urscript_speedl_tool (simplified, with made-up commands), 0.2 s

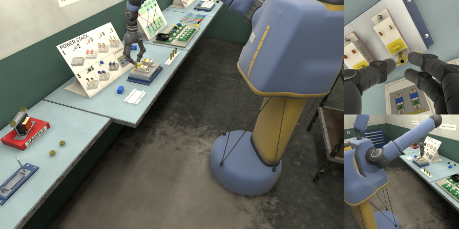R -203 649 1309, 1 100 0, -81 1 -59, 16, tips 0 -21 176, 15 19 178, -15 16 177. Base. Camera 1579, 2 63 77, 100 -3 0

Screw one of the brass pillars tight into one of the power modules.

speedl(in_tool([0.000, 0.011, -0.001, -0.01, 0.03, -1.82]), a=5)
rq_move(226)
set_thumb([0.000, 0.000, 0.000])
set_index([0.000, 0.000, 0.000])
set_middle([0.000, 0.008, 0.003])
set_base([0.000, 0.000, 0.00])
